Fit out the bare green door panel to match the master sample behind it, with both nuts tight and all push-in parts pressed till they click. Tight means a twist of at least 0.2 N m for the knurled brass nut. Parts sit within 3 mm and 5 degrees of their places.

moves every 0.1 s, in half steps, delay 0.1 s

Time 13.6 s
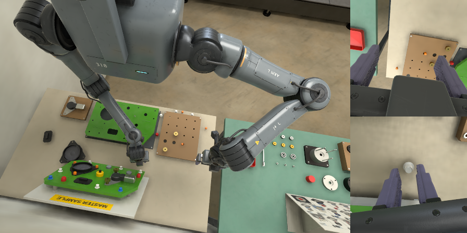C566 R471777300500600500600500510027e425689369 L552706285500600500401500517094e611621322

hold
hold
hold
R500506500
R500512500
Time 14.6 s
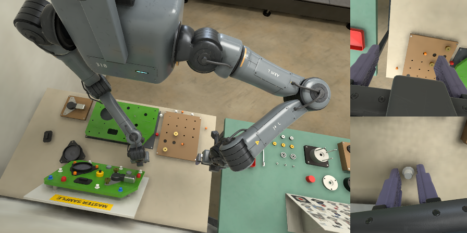C566 R471782301500600500600500510027e427689368 L552706285500600500401500517094e611621322

hold
hold
R500500500500500500472
hold
hold
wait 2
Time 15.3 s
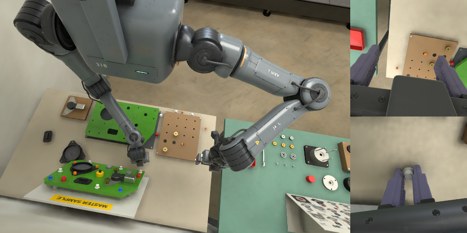C566 R471782301500600500600500510012e427689368 L552706285500600500401500517094e612621322

hold
R498484502
R495456505
R481440521
R462440543
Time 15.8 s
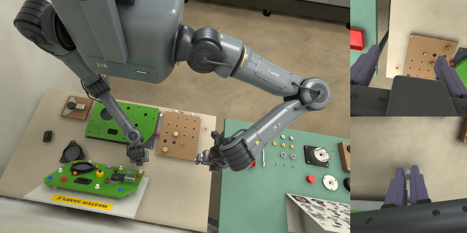C566 R471775301500600499600500510011e422690372 L552706285500600500401500517094e612621322

R448446561
R440456569
R438466573
R437470575
R438476573
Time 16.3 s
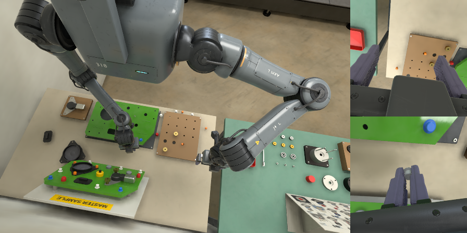C566 R456762319500600499600500510011e401688389 L552706285500600500401500517094e612621322

R438488571
R454508554
R476528528
R492530507
hold
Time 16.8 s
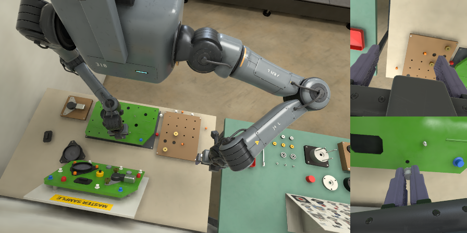C566 R444763332500600500600500510011e396683402 L552706285500600500401500517094e612621322

hold
hold
hold
R500510502
R499520504
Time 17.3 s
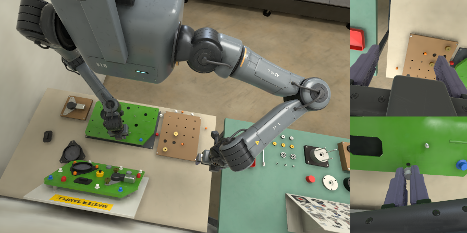C566 R444764332500600500600500510011e397683402 L552706285500600500401500517094e611621322

R502520502
R502516500
R498514500
R500512500
R502512500
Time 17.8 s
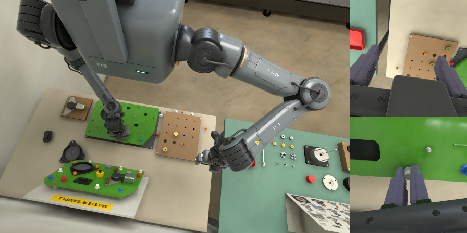C566 R444769332500600500600500510011e401683403 L552706285500600500401500517094e611621322

R500514500e519500506
R500514500e521500507
R502512502e510500502
Re506500501
hold
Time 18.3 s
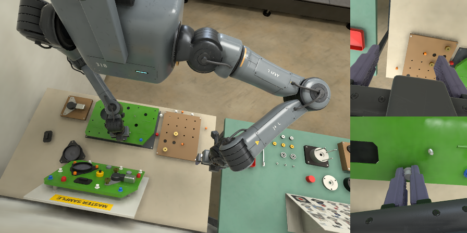C566 R444772332500600500600500509011e404683404 L552706285500600500401500517094e611621322

hold
R500506500500500500539
R500502500
R500500500
hold
hold
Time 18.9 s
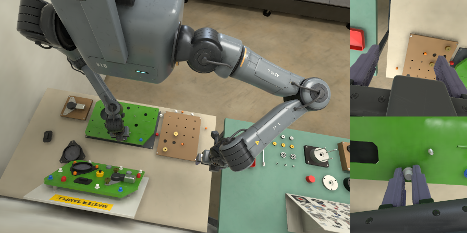C566 R444772332500600500600500509030e404683404 L552706285500600500401500517094e612621322

hold
hold
R500494500500498500500
R495472505500492500500
R485450511500486500500
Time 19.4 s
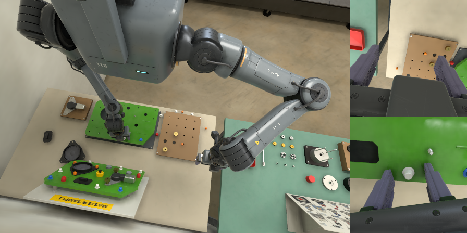C566 R443769333500600500599500512050e401683404 L552706285500600500401500517094e612621322

R464452527500476500500
R446464542500468500500
R434480549500466500500
R432490551500464500500
R432494553500464500500
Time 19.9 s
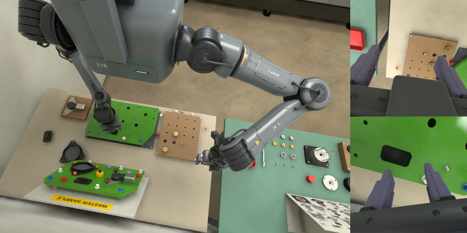C566 R431760342500600500593500537050e391675414 L552706285500600500401500517094e612621322

R430496553500466500500
R432496553500466500500
R432496553500466500500
R432496553500466500500
R432496553500466500500
